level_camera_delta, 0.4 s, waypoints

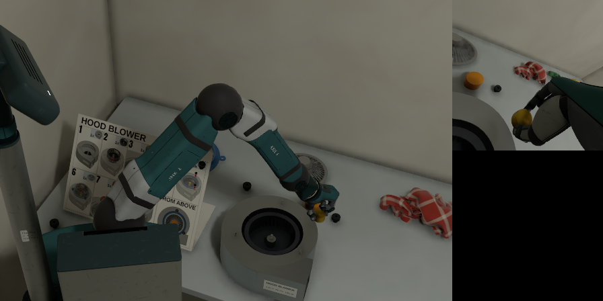R 312 1404 1251, 1 100 0, 91 -1 42, 14, tips 15 26 124, 15 65 125, 7 44 62. Base. Camera 1569, 3 68 73, 100 -4 0

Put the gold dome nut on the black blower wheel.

R412488492500493501486t502518495i503485495m500500500 B500500500
